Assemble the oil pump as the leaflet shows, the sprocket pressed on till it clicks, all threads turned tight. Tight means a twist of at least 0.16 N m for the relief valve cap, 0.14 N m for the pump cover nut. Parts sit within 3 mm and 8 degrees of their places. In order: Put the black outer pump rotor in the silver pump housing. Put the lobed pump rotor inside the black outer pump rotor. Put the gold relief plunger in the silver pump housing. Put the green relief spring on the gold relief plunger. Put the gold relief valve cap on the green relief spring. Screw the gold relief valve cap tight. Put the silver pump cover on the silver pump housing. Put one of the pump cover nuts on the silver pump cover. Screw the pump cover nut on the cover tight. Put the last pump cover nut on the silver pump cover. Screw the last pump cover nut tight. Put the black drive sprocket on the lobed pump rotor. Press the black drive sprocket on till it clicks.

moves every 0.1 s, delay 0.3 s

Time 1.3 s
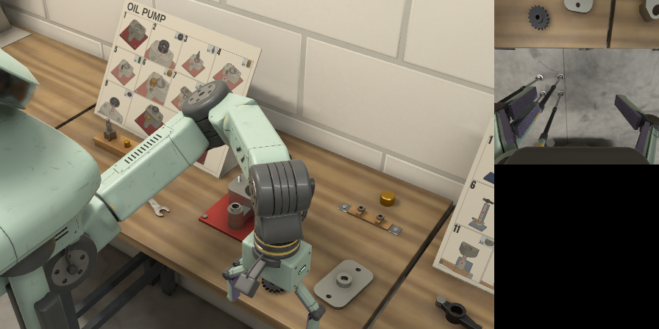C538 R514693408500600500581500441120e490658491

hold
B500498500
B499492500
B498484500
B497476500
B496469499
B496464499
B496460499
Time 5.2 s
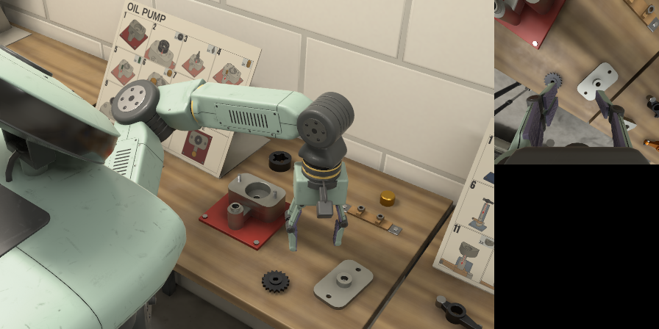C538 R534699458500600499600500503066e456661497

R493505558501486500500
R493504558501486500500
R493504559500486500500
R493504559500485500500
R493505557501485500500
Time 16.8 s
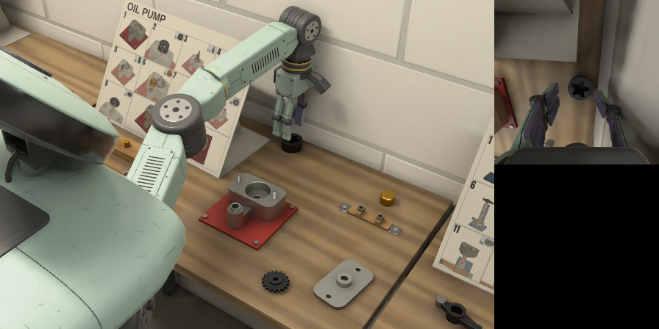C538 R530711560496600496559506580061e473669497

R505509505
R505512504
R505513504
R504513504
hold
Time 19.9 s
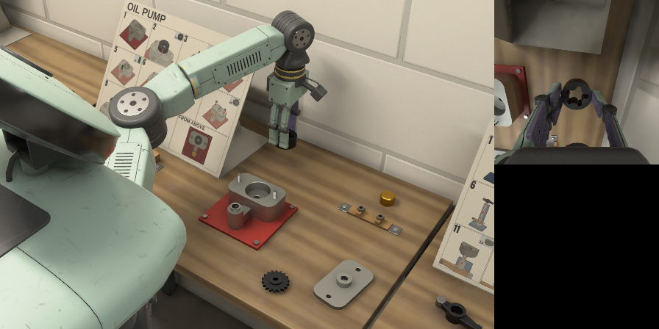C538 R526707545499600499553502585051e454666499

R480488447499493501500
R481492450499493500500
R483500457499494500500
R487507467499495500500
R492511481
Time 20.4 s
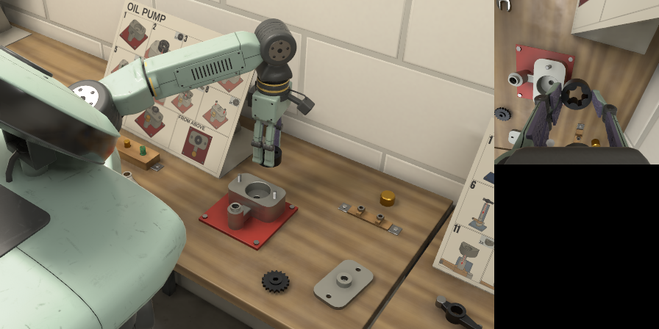C538 R515699519498600499542502591051e434660495

R497510491
R499506498499500500500
hold
hold
hold
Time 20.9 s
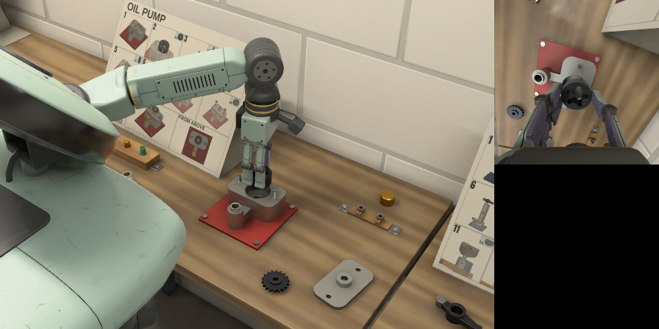C538 R511703507499600498537502593051e425660492

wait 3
R500503499
R500507498
R500509498
R500508498
R500507499
R500506500
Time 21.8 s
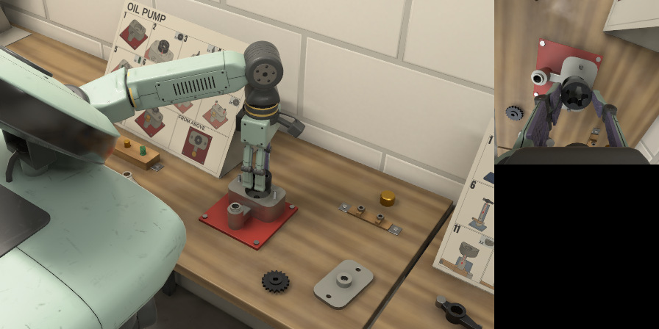C538 R511705507499600498537503593051e424661493

R500506500
R500509500
hold
hold
R500503501
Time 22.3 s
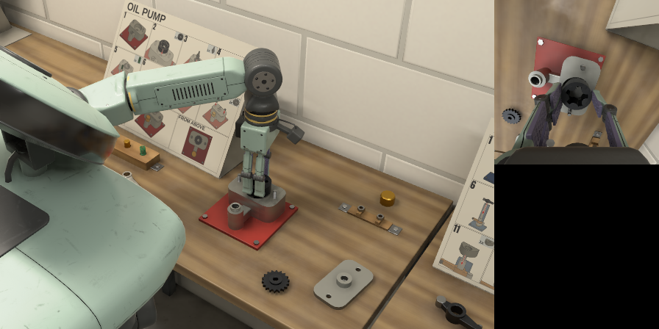C538 R511708506499600499537502593051e424663493

R501498501
R501494501
R500491500
R500492500
hold
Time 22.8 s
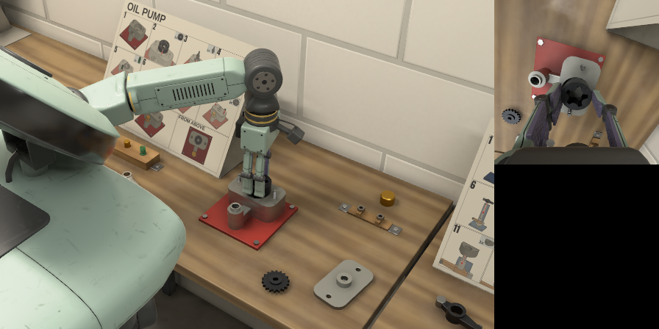C538 R511708506499600498537502593051e424663493

R500499500
hold
hold
R500503500
R500506500500500501500
R500507500
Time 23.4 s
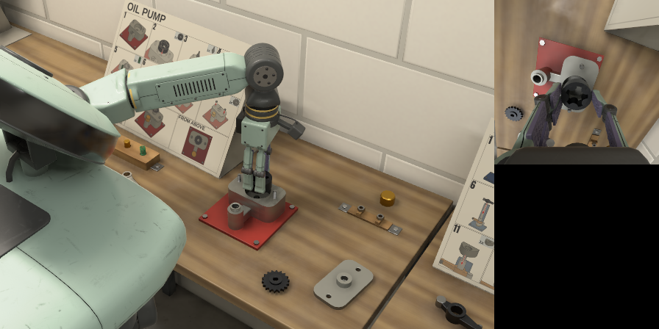C538 R511705506499600498537503593051e424662493

R500506500
R500506500
R500508500
hold
hold
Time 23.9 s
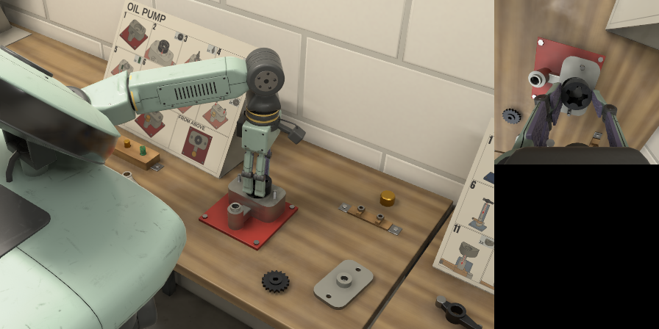C538 R511708506498600498537503593051e424662493

R500503500
R500499500
R500494500
R500491500
R500492500
hold
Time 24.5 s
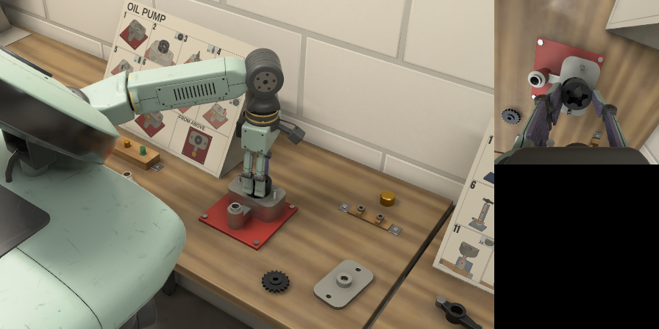C538 R511708506498600498537502593051e424662493

hold
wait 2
R500503500
R500506500
R500507500
R500506500
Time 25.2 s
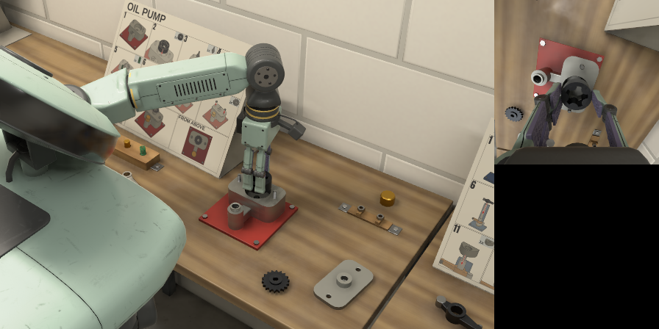C538 R511705506498600498536503593051e425661493

R500506500
R500508500
hold
hold
R500504500
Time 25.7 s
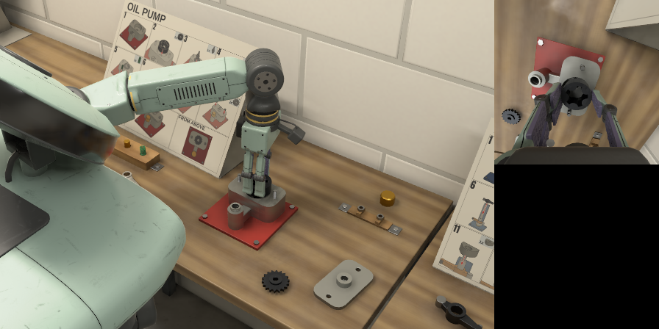C538 R511708506498600499537502593051e424662493

R500499500
R500495500
R500491500
R500492500
hold
hold
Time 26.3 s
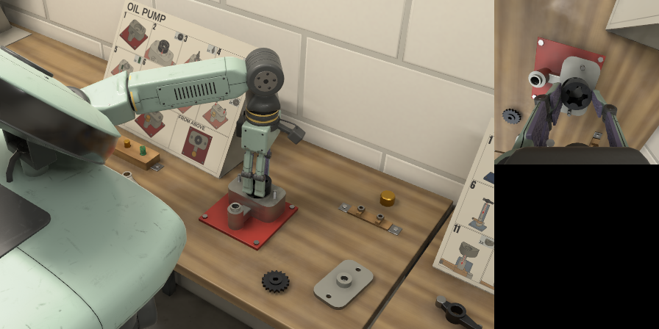C538 R511707506498600498536503593051e424662493

hold
R500499500
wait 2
R500503500
R500506500
R500507500
R500506500
R500506500
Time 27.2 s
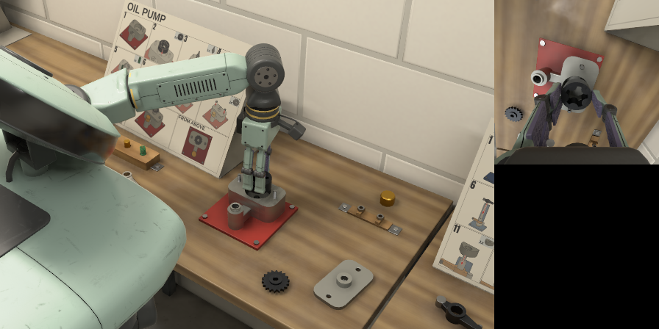C538 R511706506498600498537503593051e425662493

R500508500500500500500
R500509500
hold
hold
R500504500
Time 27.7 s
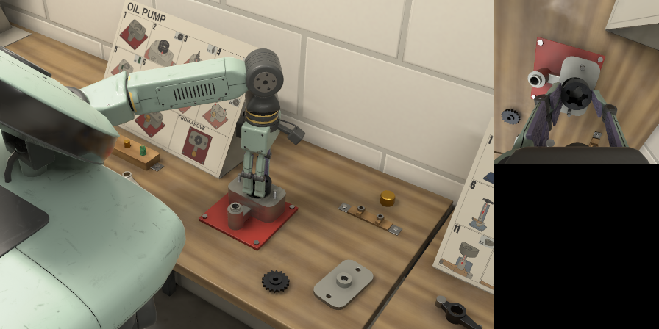C538 R511708506498600499537502593051e424662493

R500499500
R500495500
R500492500
R500493500
R500496500
hold
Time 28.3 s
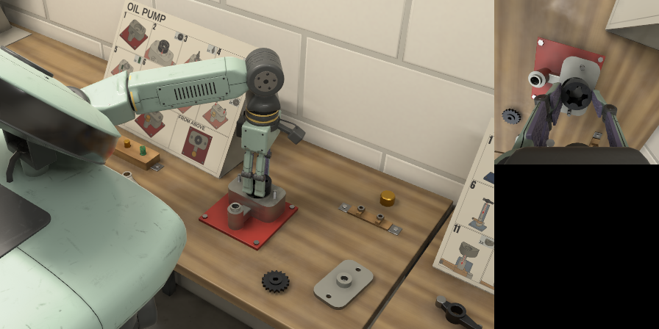C538 R511708506498600498537503593051e424662493

hold
hold
R499503498501500500500
R498506497
R499507498
R500506500
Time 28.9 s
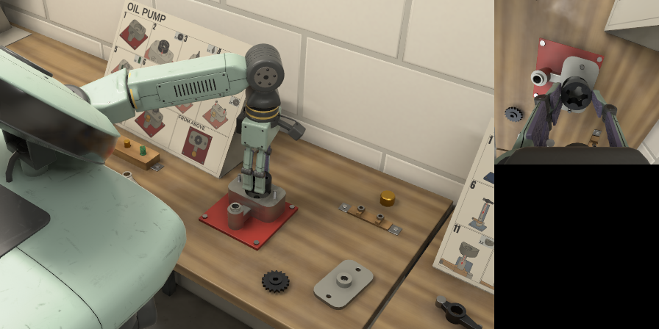C538 R511706506498600498537503593051e425661493

R500507500
R500507500
hold
R500501500
hold
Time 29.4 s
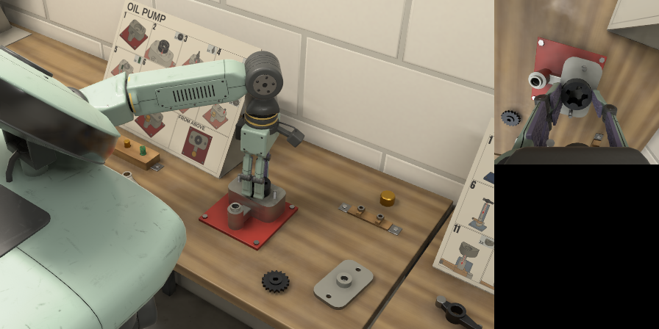C538 R510709506498600499537502593051e424663493

hold
R500500500500500500510
hold
hold
hold
hold
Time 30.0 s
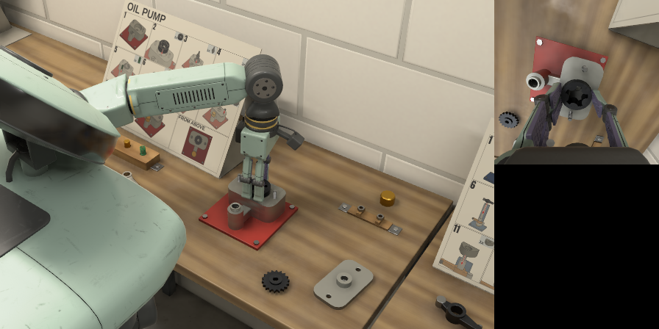C538 R510710506498600499537502593053e423663493

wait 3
R499494500
R496488502500500500464
R486480508
R476477516500499500500
R464479523
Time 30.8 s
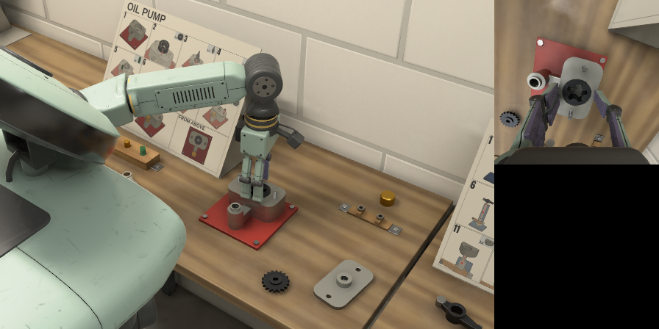C538 R510709506498600499537502593061e423663493

R458485527500499499500
R454491529500498500500
R454493530e474493482
R454495530501499500500e477490481
R454495531501499500500
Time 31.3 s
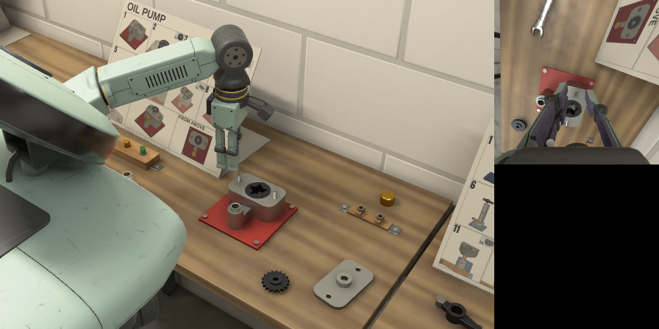C538 R496700515499600499536502593030e414661488

R453496531501498500500
R453495530
R454495529500499500500
R453496530500498500500
R453496531
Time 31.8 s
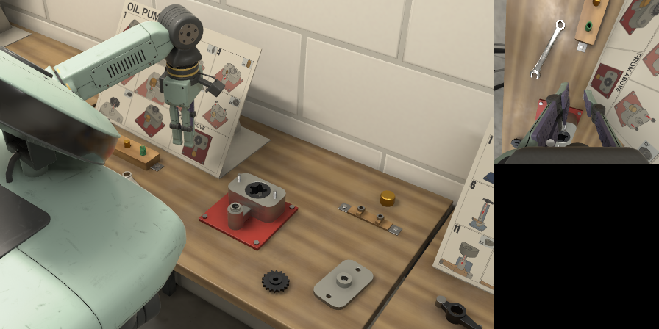C538 R473697531499600500533501594025e402660480

R454496530
R455496530501499500500
R453498531501498500500
R455501530
R458505528501499501500
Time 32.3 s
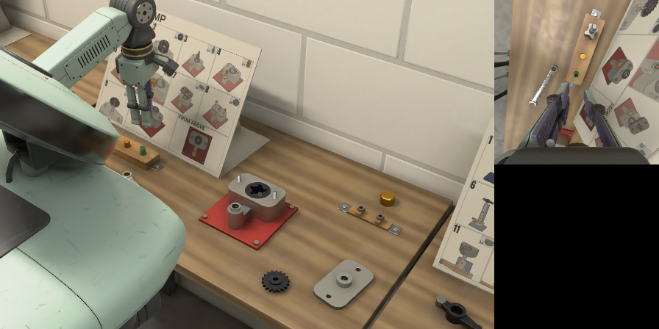C538 R446694548500600499531501595025e398662478

R468512521501499501500
R478517515
R490517508
R497513503
hold
